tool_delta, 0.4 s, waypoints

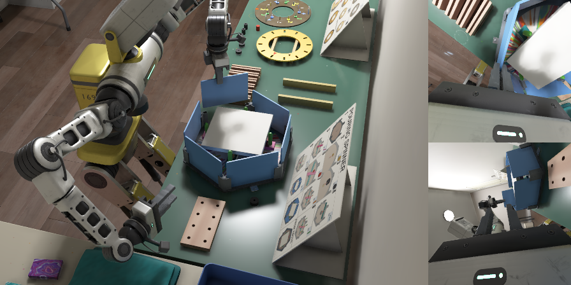R -166 1036 860, 57 0 82, 0 100 0, 30. L -33 1036 1350, -1 100 0, 24 0 -97, 3. Base. Camera 1227, -3 70 71, 100 5 0

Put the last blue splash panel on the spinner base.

R500500500500500500500 L501500517499501499497 B500500500
